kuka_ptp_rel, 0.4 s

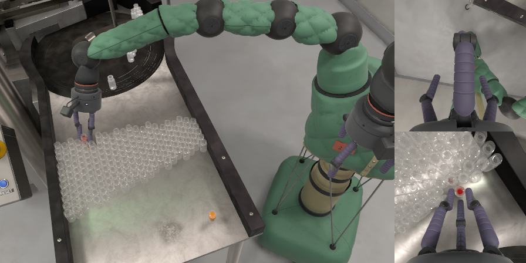R joints 58 56 -1 38 18 60 74, 510 -775 29, 47 7 -88, 56 -79 24, 25. L joints -38 32 5 76 -16 80 43, 487 -90 306, 0 0 -100, 0 -100 0, 102. Torso joints 249. Camera 938 -206 874, -55 -26 -80, -42 91 0

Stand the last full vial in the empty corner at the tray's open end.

R: PTP_REL {A1 -0.03, A2 -0.37, A3 -0.18, A4 0.06, A5 -0.10, A6 0.45, A7 0.20}
R: GRIP(21.8)
